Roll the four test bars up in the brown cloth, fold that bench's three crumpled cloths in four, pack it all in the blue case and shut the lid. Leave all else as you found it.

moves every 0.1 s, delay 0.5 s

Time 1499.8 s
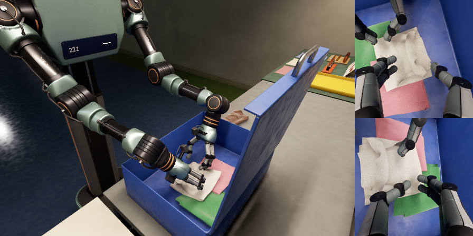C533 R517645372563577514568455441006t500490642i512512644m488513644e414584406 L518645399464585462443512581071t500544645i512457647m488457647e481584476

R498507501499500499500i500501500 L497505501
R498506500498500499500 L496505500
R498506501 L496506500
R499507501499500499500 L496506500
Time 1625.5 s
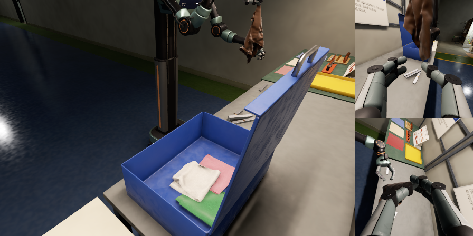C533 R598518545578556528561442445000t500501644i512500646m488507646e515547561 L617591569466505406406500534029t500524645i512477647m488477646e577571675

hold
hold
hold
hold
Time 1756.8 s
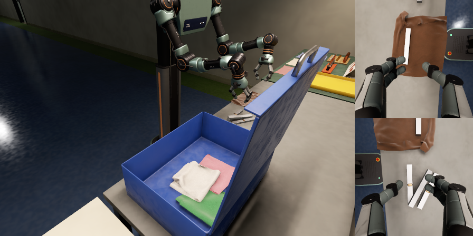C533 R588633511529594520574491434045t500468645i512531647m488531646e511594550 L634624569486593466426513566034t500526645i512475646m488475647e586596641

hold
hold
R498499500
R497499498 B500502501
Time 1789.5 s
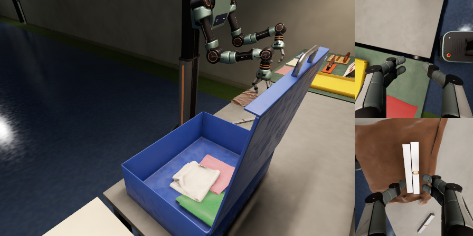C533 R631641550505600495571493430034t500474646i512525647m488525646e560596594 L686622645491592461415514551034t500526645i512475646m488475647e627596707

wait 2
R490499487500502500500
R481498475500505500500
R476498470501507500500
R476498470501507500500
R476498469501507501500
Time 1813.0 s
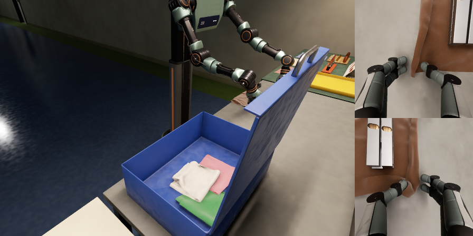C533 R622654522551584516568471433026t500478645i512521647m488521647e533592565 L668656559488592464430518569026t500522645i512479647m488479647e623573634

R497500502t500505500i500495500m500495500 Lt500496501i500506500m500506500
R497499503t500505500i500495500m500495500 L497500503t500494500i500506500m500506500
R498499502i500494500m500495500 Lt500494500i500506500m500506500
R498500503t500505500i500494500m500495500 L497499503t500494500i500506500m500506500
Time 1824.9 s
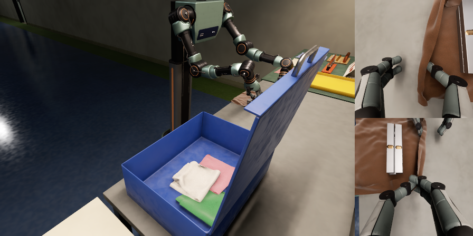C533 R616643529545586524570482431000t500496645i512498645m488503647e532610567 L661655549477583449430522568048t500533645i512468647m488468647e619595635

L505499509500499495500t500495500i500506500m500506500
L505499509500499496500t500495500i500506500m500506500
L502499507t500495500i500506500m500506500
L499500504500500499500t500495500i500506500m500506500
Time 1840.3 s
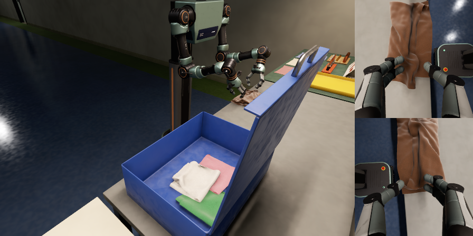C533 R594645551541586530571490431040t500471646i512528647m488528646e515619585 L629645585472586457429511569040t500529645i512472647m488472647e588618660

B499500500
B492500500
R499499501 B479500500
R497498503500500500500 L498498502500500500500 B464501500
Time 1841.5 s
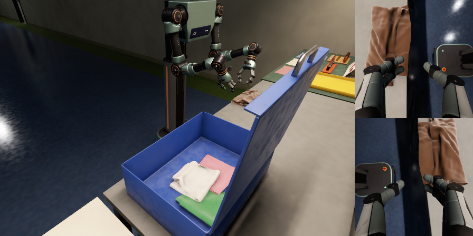C533 R577642568541586530571490431040t500471646i512528647m488528646e495619603 L611643602471586457429511569040t500529645i512472647m488472647e569618678

L501500499
hold
hold
hold
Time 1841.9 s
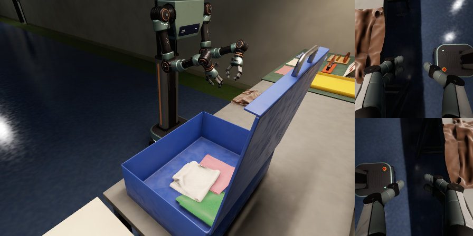C533 R562643582541586530571490431040t500471646i512528647m488528646e482619616 L596643616472586457428511569040t500529645i512472647m488472647e555618690

hold
hold
hold
L500500500
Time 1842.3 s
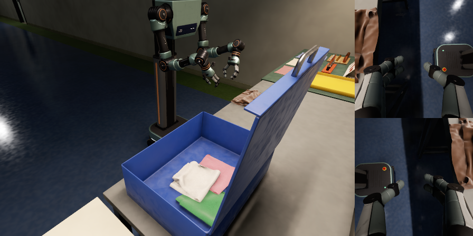C533 R561643583541586530571490431040t500471646i512528647m488528646e481619617 L595643617471586457428510569040t500529645i512472647m488472647e554618691

hold
hold
R504501499496499495500t500497500i500503500m500503500 L502501497495500496500t500503500i500497500m500497500
R510504497493499490500 L504504492491501492500
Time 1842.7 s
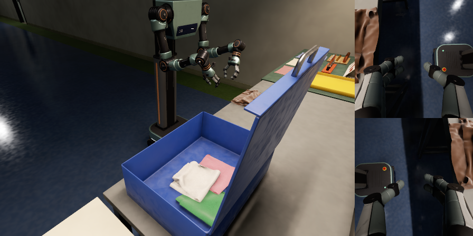C533 R560643584541586530572490431040t500471646i512528647m488528646e481619617 L595643618472586457428511569040t500529645i512472647m488472647e554618692

R513506496491498488500 L505506490489501490500
R514506496491498488500 L506506489488501490500
R513506496491498488500 L507506489488501490500
R513506495491499488500 L506506490488501490500
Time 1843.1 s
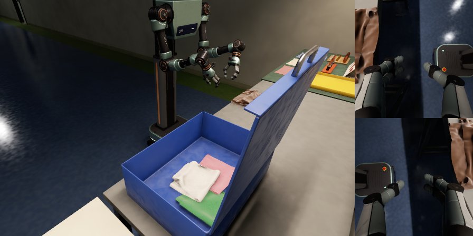C533 R561643583541586530572489431040t500471646i512528647m488528646e481619617 L595643617472586457429511569040t500529645i512472647m488472647e554618692

R513506495491499488500 L505506490488501491500
R513506496491498487500 L505506490489501491500
R513506496490498487500 L506506489489501490500
R513506495490498488500 L506506489488501490500
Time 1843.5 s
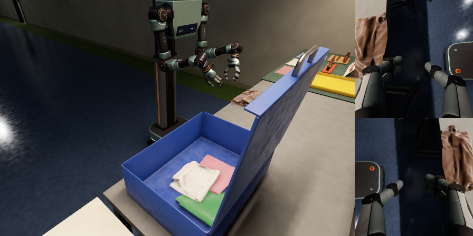C533 R567646581555581521570469436046t500468646i512531647m488531646e478620622 L598645612483581444433532567046t500532645i512469647m488469647e549619695

R513506495491498488500 L506506489488501490500
R514506496491498487500 L506507489488501490500
R513506496491499487500 L506506489488501490500
R513506496492499488500 L506506490488501491500
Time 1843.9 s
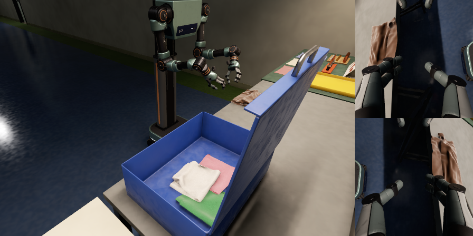C533 R573648579568572513564449443046t500468646i512531647m488531646e475620625 L601648607492573432439551561046t500532645i512469647m488469647e546620699

R513506496492498488500 L506506490489501491500
R514506495491498488500 L507507489488501490500
R513507495491498488500 L507506489488500490500
R514506495491498488500 L506506489489500490500
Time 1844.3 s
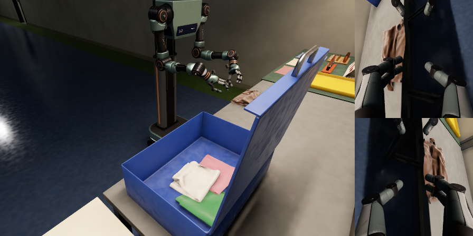C533 R579651576580560506555431452046t500468646i512531647m488531646e474620627 L604651602500560420449569552046t500532645i512469647m488469647e544620701

R514506495491498487500 L506506489489501490500
R513506495491498488500 L506506489488501491500
R513507495490499488500 L507507489488501490500
R513506495491499489500 L506506490490501491500
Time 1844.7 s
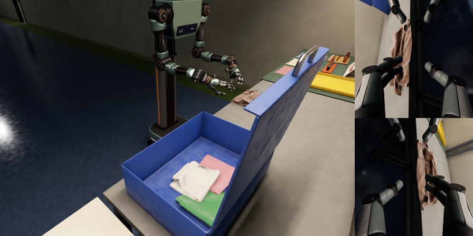C533 R585653574589546501543418463046t500468646i512531647m488531646e474620626 L607654597506546411460583540046t500532645i512469647m488469647e545620702

R508504497494499493500 L504503494493501494500
hold
R499498501500500499500
hold
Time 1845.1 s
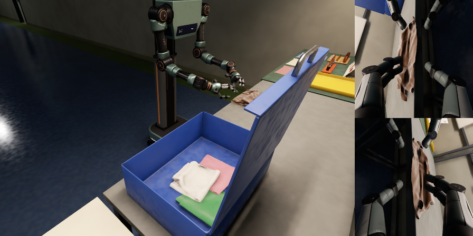C533 R591656572596530499528407475046t500468646i512531647m488531646e477620622 L610656592510529405472593526046t500532645i512469647m488469647e548620700

hold
R504499500 L502499500
R508499499 L504499500
R510499499 L505499500
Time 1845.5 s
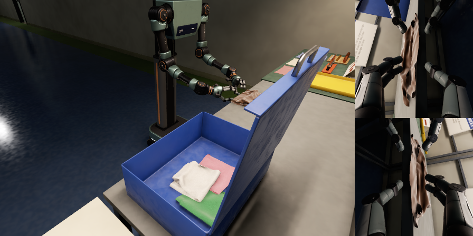C533 R595658570598521498521404482046t500468646i512531647m488531646e480620620 L612658590511521403479596518046t500532645i512469647m488469647e551620699

R509499499 L505499500
R509498499 L505499500
R508497500 L504499500
R505496500 L504499498
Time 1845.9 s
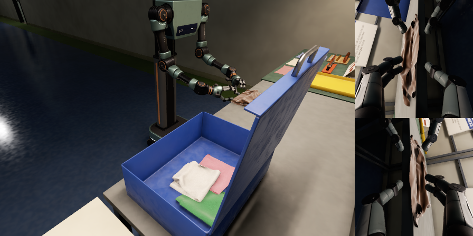C533 R596658570598521498520404481046t500468646i512531647m488531646e481619620 L612657590511521403479596518046t500532645i512469647m488469647e551619699

R502494500 L504499497
R500493500 L503499497
R500493500 L502498498
R500492500
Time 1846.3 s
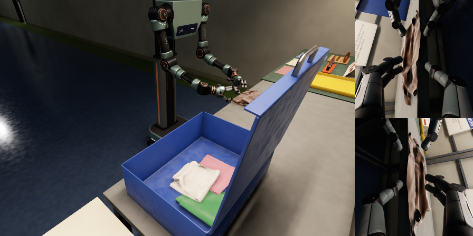C533 R600658570598521498520404481046t500468646i512531647m488531646e485619618 L614658589511521403479596518046t500532645i512469647m488469647e554619698

R500492500 L500497500
R500493500 L500498500
R500494500 L500498500
hold
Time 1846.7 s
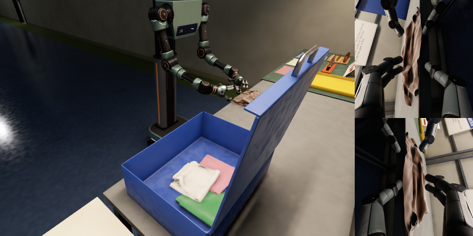C533 R601656570598521498520404481046t500468646i512531647m488531646e485619619 L616658588511521403479596518046t500532645i512469647m488469647e555619697

R500497500t500502500
hold
hold
hold
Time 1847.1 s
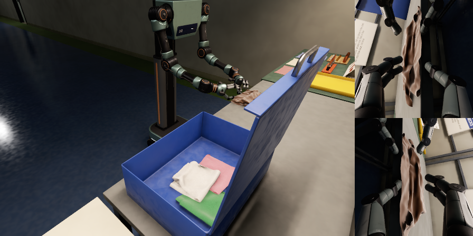C533 R601653569598521498521404481047t500467646i512531647m488531646e484619619 L617657588511521403479596518046t500532645i512469647m488469647e556619697

Rt500503499
Rt500504499i500498499m500499500
R500499500t500506500i500495500m500496501
R500500500t500505500i500495500m500496500
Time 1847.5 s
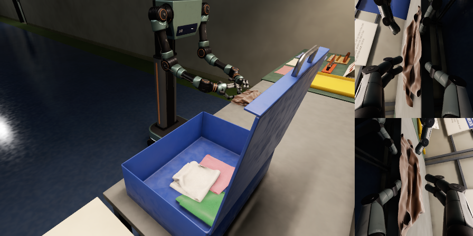C533 R601652569598521498521404481047t500467646i512531647m488531646e484619619 L617657588511521403479596518046t500532645i512469647m488469647e556619697

R500500500t500505500i500496500m500495500
R500501500t500506500i500495500m500495500
R500501500i500495500m500495500
R500501500t500506500i500495500m500495500
R500501500t500506500i500495500m500495500
Rt500506499i500495500m500495500
R501501500t500506499i500495500m500495500
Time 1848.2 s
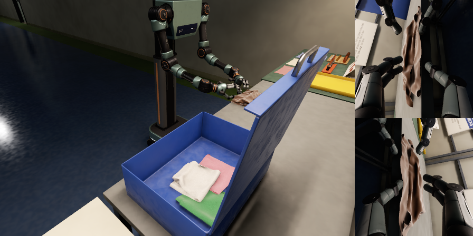C533 R601653570598521499521404481040t500470646i512526647m488527647e484619619 L617657588511521403479596518046t500532645i512469647m488469647e556619697

R501501500t500507499i500495500m500495500
Ri500495500m500495500
R501500500t500505500i500495500m500495500
R501501500t500506500i500495500m500495500
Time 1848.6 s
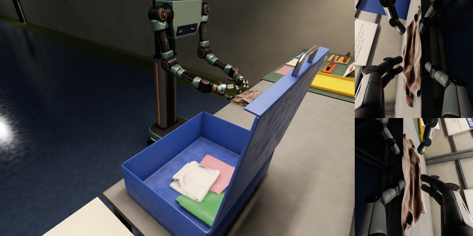C533 R600654570598521499521404481029t500474646i512520647m488521647e484619619 L617657588511521403479596518046t500532645i512469647m488469647e556619697

R501501500i500495500m500495500
R501501500t500506500i500495500m500495500
R501501500t500506500i500495500m500495500
R501501500t500506500i500495500m500495500
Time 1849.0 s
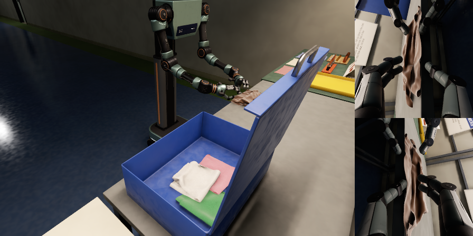C533 R600655570598522499521404481020t500478646i512515647m488515647e484619619 L617657588511521403479596518046t500532645i512469647m488469647e556619697

R501501499t500506500i500495500m500495500
Rt500507499i500495500m500495500
R502498499t500507500i500494500m500494500
Rt500507499
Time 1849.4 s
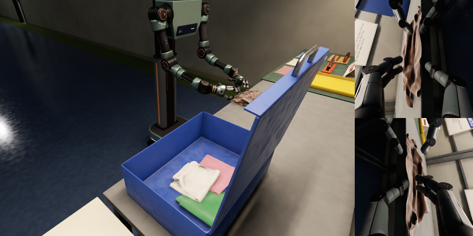C533 R600656570598521499521404481010t500483646i512509647m488510647e484619619 L616657588511521403479596518046t500532645i512469647m488469647e556619696

Rt500507499
Rt500509499
hold
Rt500510498i500499499m500498499
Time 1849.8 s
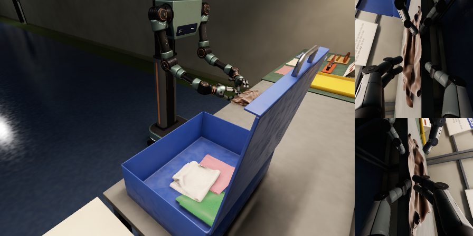C533 R599657570598522499521404481000t500487646i512503647m488504647e484619619 L617657588511521403479596518046t500532645i512469647m488469647e556619696

R505493498t500511495i500494497m500493497
R506490497501500500500t500520489i500488493m500486493
R506487496501500501500t500528484i500482490m500480489
R506485495501501501500t500528484i500482490m500480489
R503490498502501502500t500522488i500486493m500483491
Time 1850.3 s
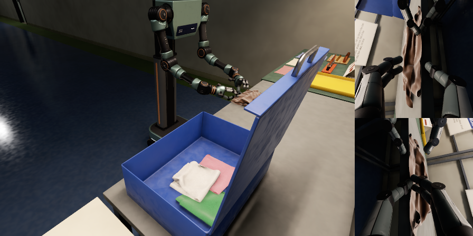C533 R599658571598522499521404481000t500489648i512501648m488503648e484619619 L616657588511521403479596518046t500532645i512469647m488469647e556619696

R501490499502500502500t500515492i500493496m500488494
R499493500501500502500t500512494i500495497m500490495
R499496500
hold
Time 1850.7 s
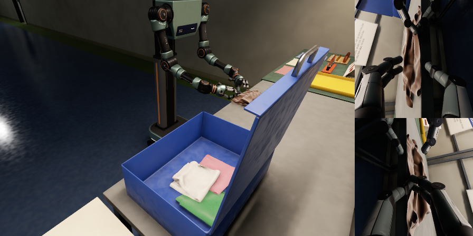C533 R601654569597523499523405480000t500494646i512498645m488501647e485619619 L617657588511521403479596518046t500532645i512469647m488469647e556619697

hold
hold
hold
hold
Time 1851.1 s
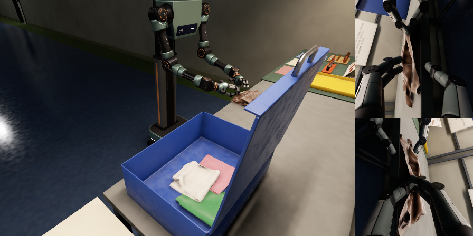C533 R601652569596526499526406477000t500494646i512497645m488502647e485619619 L617657588511521403479596518046t500532645i512469647m488469647e556619697

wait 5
Lt500499500
hold
hold
hold
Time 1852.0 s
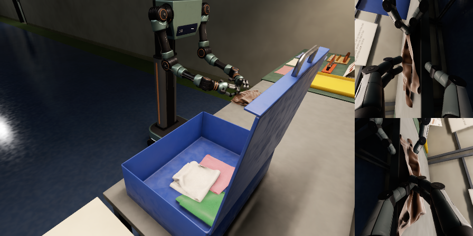C533 R601651569596526499525406477000t500494646i512497645m488502647e485619619 L617657588511521403479596518046t500532645i512469647m488469647e555619697

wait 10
Lt500500501
hold
hold
hold
Lt500500499
hold
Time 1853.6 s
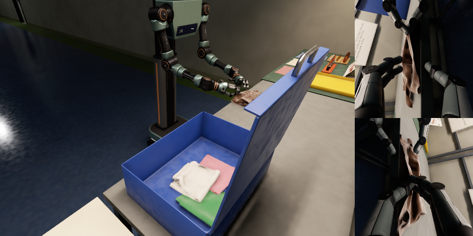C533 R601651569596526499525406477000t500494646i512497645m488502647e485619619 L617657588511521403479596518046t500532646i512469647m488469647e555619697

hold
hold
hold
hold
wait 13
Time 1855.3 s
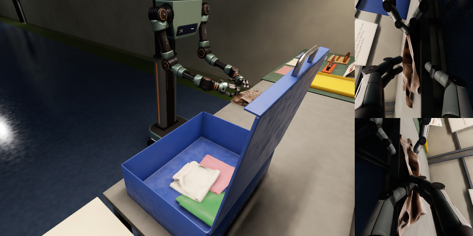C533 R601651569596526499525406477000t500494646i512497645m488502647e485619619 L617657588511521403479596518046t500532645i512469647m488469647e555619697

hold
hold
hold
Lt500500501
hold
hold
hold
hold
hold
Lt500500499
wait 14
Lt500499501
L497497503t500509501i500491500m500491500
L493494506501502502500t500520500i500483500m500483500
R498500501 L492490507502503504500t500520499i500482500m500482500
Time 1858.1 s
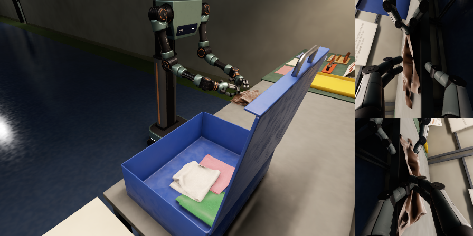C533 R601652569596526499525406477000t500494646i512497645m488502647e485619619 L617657588511521403479596518046t500532645i512469647m488469647e555619697

R498502502 L495486504503503505500t500512499
R497505504 L497483500504503506500
R496506504 L499480496505503507500
R495507504 L501480494505503507500
R496507504 L501480493506502507500
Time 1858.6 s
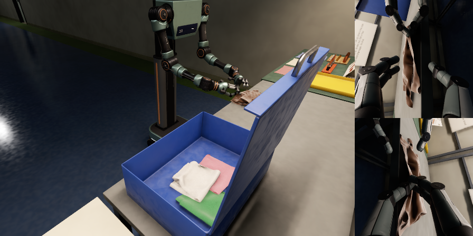C533 R601652569596526499525406477000t500494646i512497645m488502647e485619619 L615655589508523403477595520075t500548646i512456647m488456647e554619699

R497505503 L501484490506502507500
R498502502 L501488486505501507500
L502493482504501506500
L502495481504501505500
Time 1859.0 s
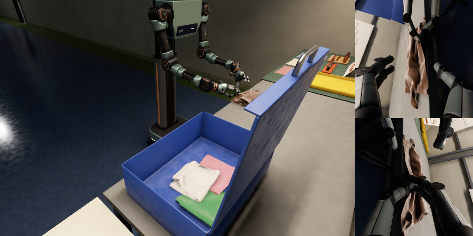C533 R600654570597526499525406477000t500494646i512497645m488502647e484619620 L614648588502529404469591527084t500552645i512450647m488450647e555619698

L502495480504501505500
L502495481505501506500
L502498483505500505500
L502501486504500504500
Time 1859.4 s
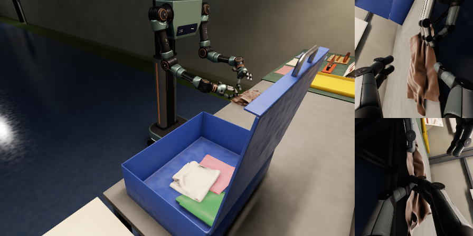C533 R600656571596526499525406477000t500494646i512497645m488502647e484619620 L615643583497537407461585535084t500552645i512450647m488450647e559617691

L501505489503500504500
L502506490503500504500
L502507491503500503500
L502506492503500503500
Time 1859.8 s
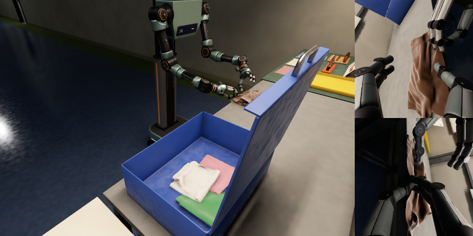C533 R600656571596526499525406477000t500494646i512497645m488502647e484619620 L616642574493542410455580541084t500552645i512450647m488450647e563613683

L503505492503500502500
L504503493502499501500
L504501495
L505500495501499500500
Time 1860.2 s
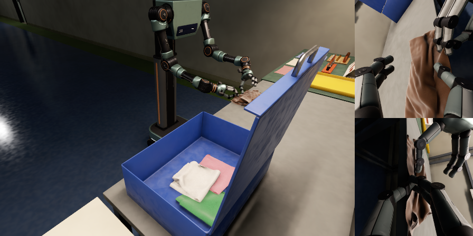C533 R600656571596526499525406477000t500494646i512497645m488502647e484619620 L617645570490546412451575544084t500552645i512450647m488450647e567610678

L506500495
L506499494
L506499494
L506498495
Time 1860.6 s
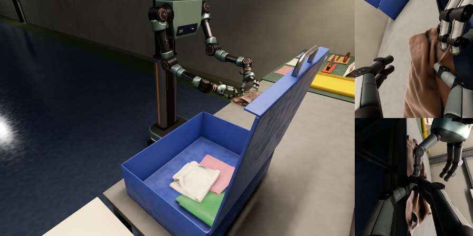C533 R600656571596526499525406477000t500494646i512497645m488502647e484619620 L619648566490548413449572546084t500552645i512450647m488450647e571607675

L506498495501499499500t500498501
L506498494t500497501
L506498493
L506498494t500496500
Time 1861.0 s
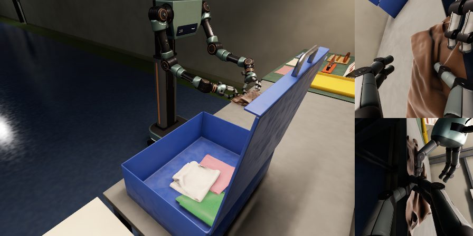C533 R600656571596526499525406477000t500494646i512497645m488502647e484619620 L621648564490549413448572546086t500553645i512450647m488450647e574604672

L506498495t500496500
L506498495t500496500
L506498494t500496500
L506498494
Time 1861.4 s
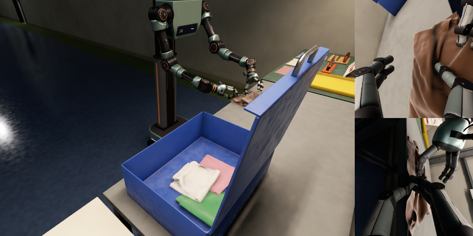C533 R600656571596526499525406477000t500494646i512497645m488502647e484619620 L624648561491550414448572547086t500554646i512450647m488450647e577601669

L504499495500499499500
hold
L499498500
hold
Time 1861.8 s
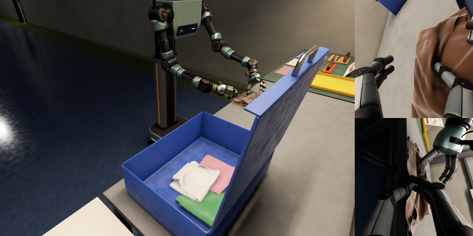C533 R600656571596526499525406477000t500494646i512497645m488502647e484619620 L627648558491550414448572547085t500552645i512450647m488450647e581596666

hold
hold
hold
R499498501
